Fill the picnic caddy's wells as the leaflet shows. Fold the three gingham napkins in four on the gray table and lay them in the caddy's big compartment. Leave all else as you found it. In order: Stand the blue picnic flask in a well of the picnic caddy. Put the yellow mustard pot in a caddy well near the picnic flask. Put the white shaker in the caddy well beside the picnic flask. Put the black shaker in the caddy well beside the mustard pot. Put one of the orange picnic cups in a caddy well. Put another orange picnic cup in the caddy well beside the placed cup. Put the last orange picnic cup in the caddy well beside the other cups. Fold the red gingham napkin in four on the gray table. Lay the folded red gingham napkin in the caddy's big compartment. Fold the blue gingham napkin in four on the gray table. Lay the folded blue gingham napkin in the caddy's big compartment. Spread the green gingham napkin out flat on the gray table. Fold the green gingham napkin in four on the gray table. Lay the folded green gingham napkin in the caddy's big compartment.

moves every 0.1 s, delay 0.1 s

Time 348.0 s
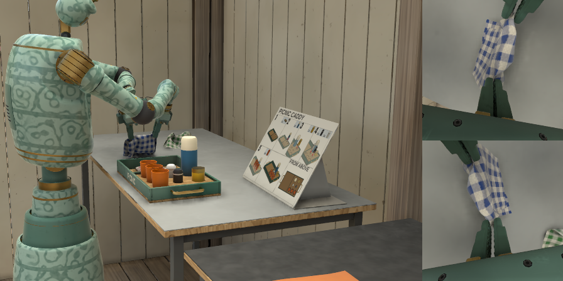C511 R440623876470594520469471591007e436584798 L416622866507593535542529414002e400560919

R508516482 L509516482e508513480
R508516482501500501500 L508515482501500500500e506514480
R508515483 L507515483
R508515483 L508515483
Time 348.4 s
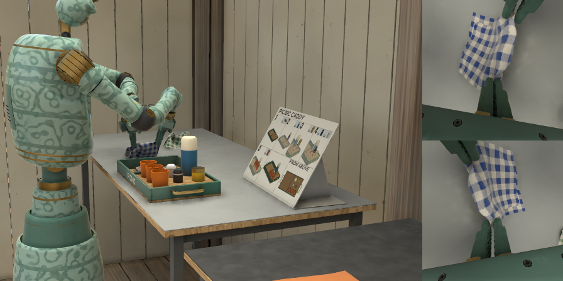C511 R444629868470593521470470590007e437589791 L420629859506593536542530415002e403566910

R508515483501500500500 L508515484501500500500
R508515484 L508515484
R507513486 L507513486
R506511489 L505510488500500500500
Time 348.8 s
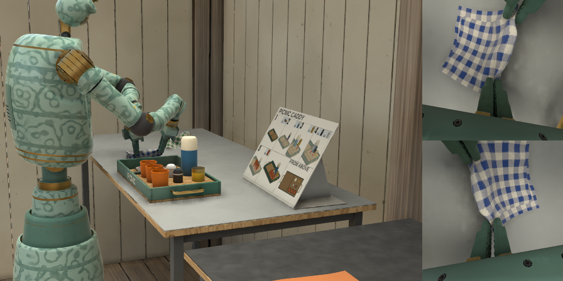C511 R448636861469593522470469590007e436593784 L424635852506593537542532415002e405571902

R504509491500501500500 L504508491
R503506493 L503507493
R503504495 L502504495
R502503497 L501502496
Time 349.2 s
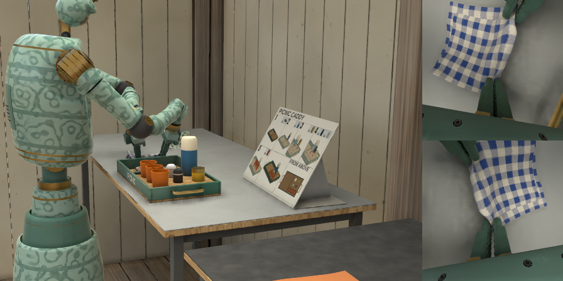C511 R449639858470593522471468590007e436594781 L426639848506592538542532415002e405575897

R500502498 L501501498
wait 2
L499500500
R500499500
R500499499499499500500 L500500499499500500500
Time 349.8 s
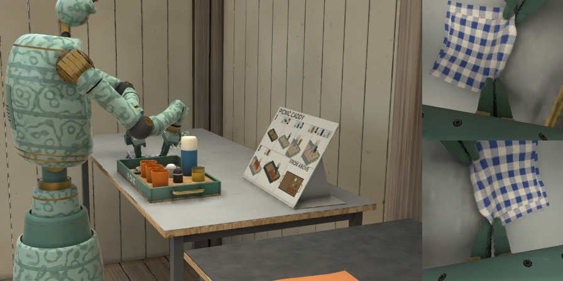C511 R450640857470593522471469590007e436595780 L426639848506593537542532415002e405575896

R500499498498499499522 L501499498498501499526
R501498498496499498500 L501498498496501498500e495506506
R501498497495499497528 L500498497495501498528
R501497497493499497500 L501498497493502497500
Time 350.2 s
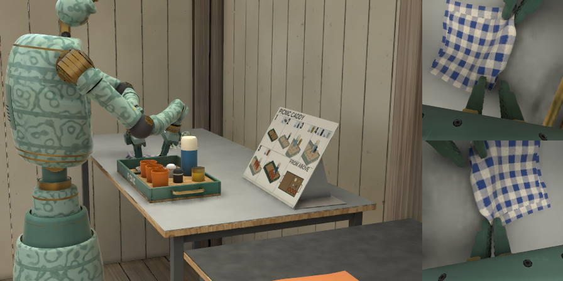C511 R450640857471594519469472591007e437594781 L426639847507594534542528414028e404576897

R501497496491498497532 L501497496491502496504
R501496496490498496500 L501496496490502496500
R501495497490498496500 L501495497490502496500
R501492498492498497500 L500493498492502497500
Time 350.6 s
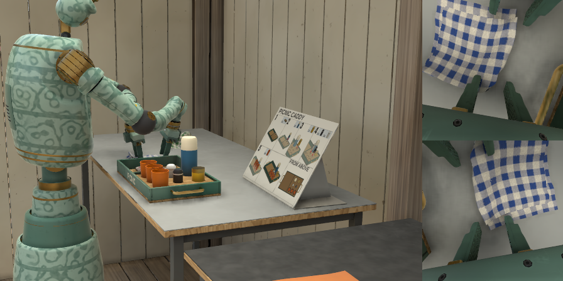C511 R451639855475597507466485593039e439590784 L427638845513597522540515410039e400579903

R500489499494498497503 L500489500494502497503
R499486501495498498500 L499486501495501498500
R498485502495499498500 L499485501495501498500
R499487501496499499500 L499487501496501499500
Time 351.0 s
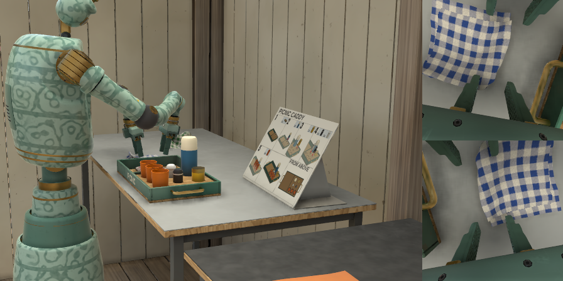C511 R451635855479598497463495593042e441586788 L427634845518598512539504408042e397579908

R499490501497499499500 L499491501
L499495500499500500500
R500498500
hold
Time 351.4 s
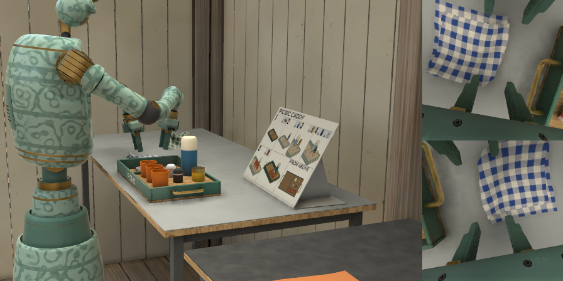C511 R451631855481598492462500592042e442583791 L427630846519598508538500407042e397578911

hold
R498504500 L499504501
R497509500500500500503 L499509502500500500495
R495514500 L498514504
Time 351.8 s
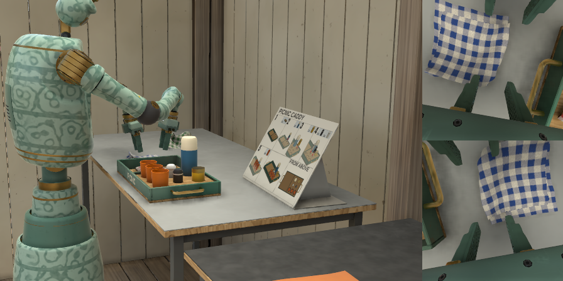C511 R450632855481598492462500592042e442583791 L427631846519598508538500407040e396578911

R495518500 L498517505e488514502
R496519500 L498518504
R497516499 L498516502
R497512499 L499512501
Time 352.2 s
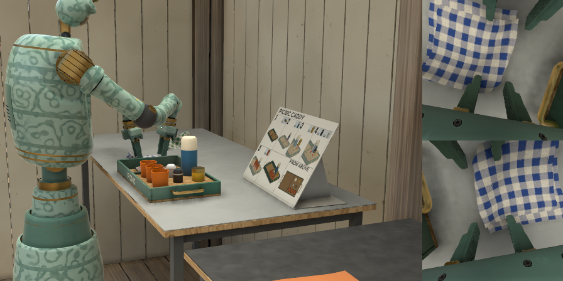C511 R449639855481598492462500592045e439586791 L426638848519598508538500407037e392583912

R499509500 L499509500500500500497
R499507500e494505501 L500506500
R499506500 L500505500
R499504500 L500504500
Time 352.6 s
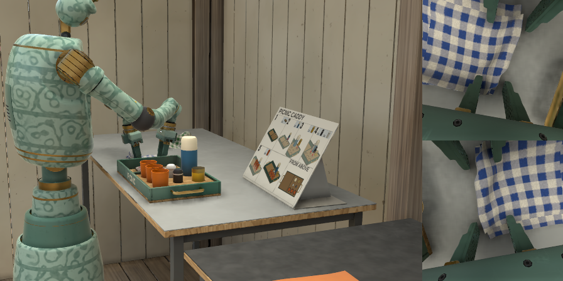C511 R448643855481598492462500592045e437588791 L426642848519598508538500407034e390585911

R500503500 L499503500
hold
hold
hold
R499502500500500500496 L500502500500500500497
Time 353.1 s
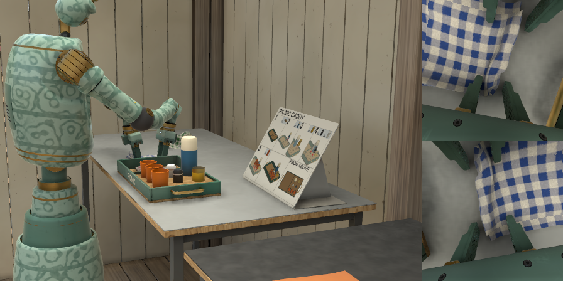C511 R448644855481598492462500592044e436589791 L426643848519598508538500407033e390586911

R498502501500500500490 L499502501500500500494
R498502502 L499501502
R498502503499501500484 L499501502499500500496
R498502503 L498501502
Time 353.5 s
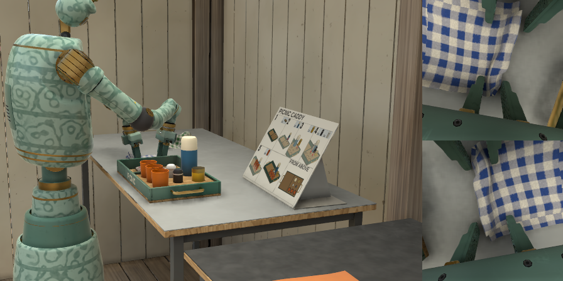C511 R448644856481598493462499592044e436589791 L426643848519598508538501407024e390586911

R498502503499500500485 L498501503500500500495
R499502502
R499502502499500500493 L499501502500500500496
R498502503 L499501503
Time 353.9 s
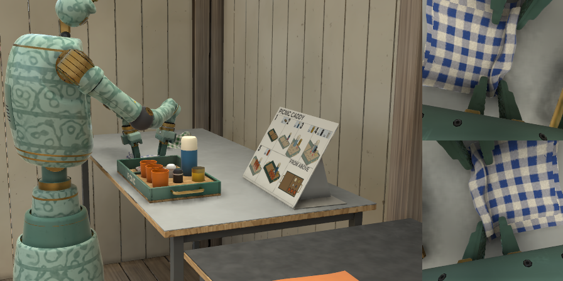C511 R447644858480598492462500592015e435588793 L425643849519598508538500407015e389586912

R498502503500500500496 L499502503500500500496
R498502503 L499502503
R498502502500500500495 L499501503500500500497
R499502503 L499501504
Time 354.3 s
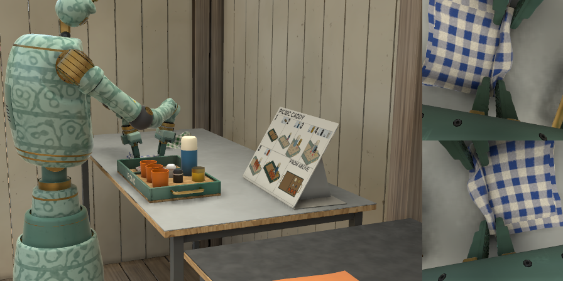C511 R446644859481598492462500592010e435588794 L425643850519598508538500407008e388586913

R499502503500500500495 L498501504
R498502502500500500495
R498502502 L499501502
hold
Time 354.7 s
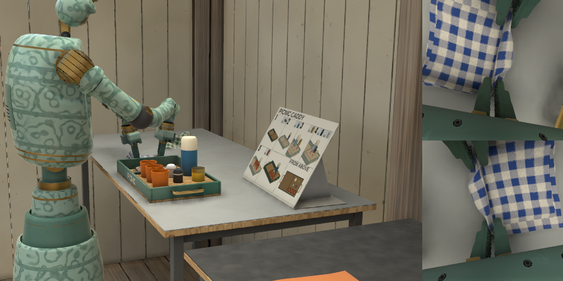C511 R446644860481598492462500592007e435588795 L425643851520598508538500407008e388586914

hold
hold
R499500500 L499499501
R499496500 L499495501501499501500
R499491501502501501500 L500490502502499501500
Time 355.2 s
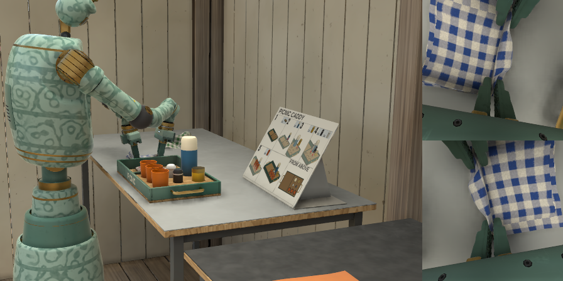C511 R446644860481598492462500592006e434588796 L424642851519598508538500407007e387585915

R499486501503501501500 L499486501503500501495
R499482501503500501500 L499483501503500501500
R499481501503501501500 L499482501503499501500
R499482502503501501500 L499482502503499501500
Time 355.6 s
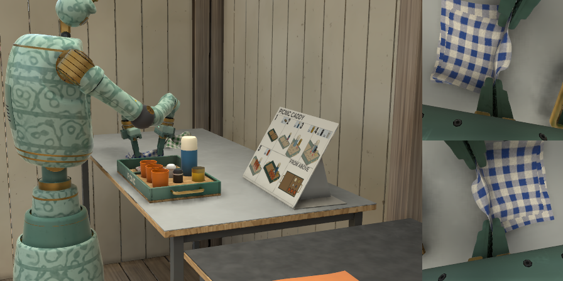C511 R446637861479598496463495593003e436587794 L424636852518598512539504408003e391582914

R499484502502500501500 L499484501503499501500
R500488501502500501500 L499488501
R500492500 L499492501502500501500
R499496500 L499496500501500501500
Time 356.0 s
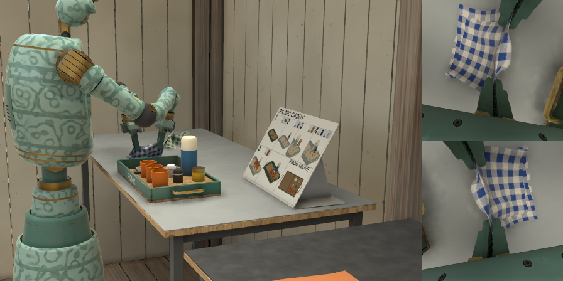C511 R446632861478598500463492593003e438586792 L424630853517597515539507408003e395577914

hold
R499500500500500501500 L500500500
R500500500
hold
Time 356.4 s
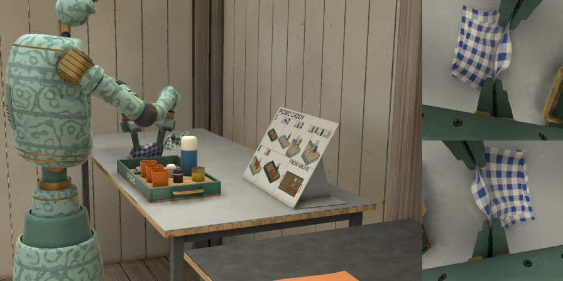C511 R445631861477597500464491593003e439585792 L424630853516597516539508408003e396575914

R500499500 L499499500
R499496500 L499496500
R499492501501500500500 L499492501501500501500
R499486502502501500500 L499486502502500501500
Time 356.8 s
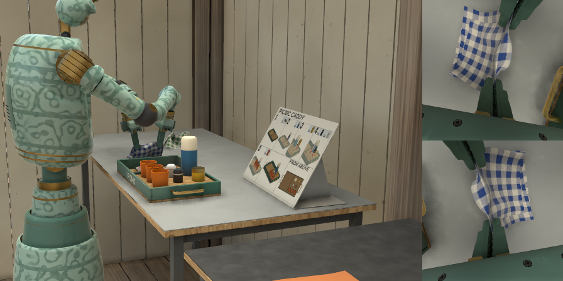C511 R445630862477597500464491593003e439585792 L424629853516597516539508408003e396575914

R499481502502501501500 L499481502502499501500
R499476502502500501500 L499477502503499501500
R499475502502500501500 L499475503e510478500
R499475502 L499475502502500501500e508479501
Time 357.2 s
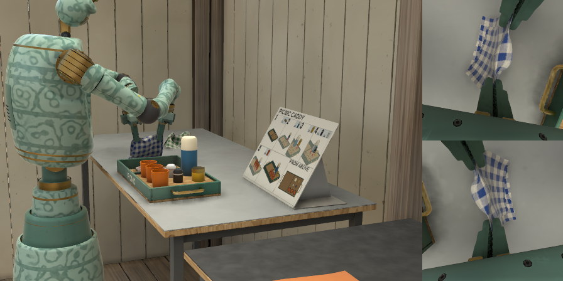C511 R445621863476597504464488593003e442582792 L424620854515597519540512409003e400567914

R499477501501501501500 L499477502
R500477498 L500478500501501501500
R502478495500503500500 L501478497500502500500
R504477492500505500500 L503477495500505500500
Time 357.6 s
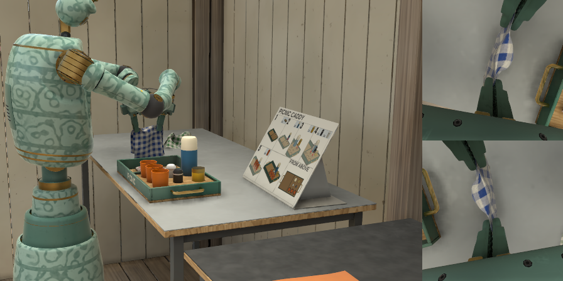C511 R445611862476597505466486593003e445577791 L423610854514597520539514409003e403558915

R505477488500507500500 L504476494500507500500e506485496
R506478485500509500500 L504478492500509500500
R507480484500510501500 L505480492500510500500
R507483483500511501500e509493481 L506484491500511500500
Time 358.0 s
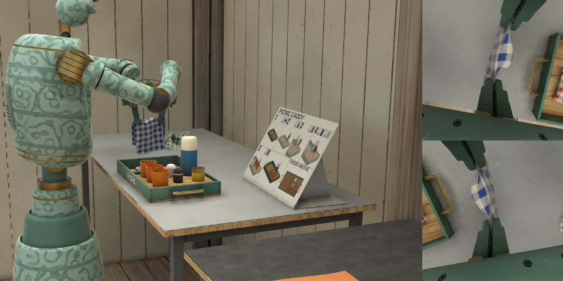C511 R448602857477597508477486596003e451571786 L425601852516597518528513405003e406552913

R507487482500511500500 L506488491500511500500
R507492481499511500500 L506492491500511500500
R508495481499511500500 L507494490500512500500
R509497479499513501500 L508496489500513499500
